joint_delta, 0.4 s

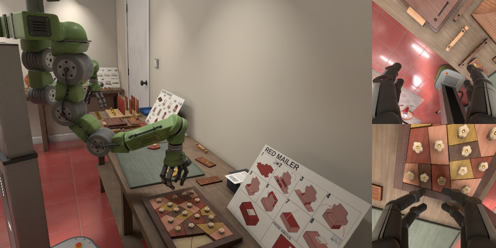R joints 47 -11 43 81 120 147 -105, 345 -479 75, 0 -1 -100, -100 1 0, 31, tips 19 -23 147, 18 23 147, -18 23 146, -18 -23 147. L joints 35 -1 83 32 62 -150 137, 459 462 210, 0 0 -100, 34 -94 0, 126, tips 18 74 147, 18 -74 147, -18 -74 147, -18 74 147. Torso joints 746. Base. Camera -303 -1172 640, 68 67 -30, 71 -70 4

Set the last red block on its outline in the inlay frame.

R318472494544476534634501t500500500i500500500m500500500r500501500 L500500500500500500500500 B500500500
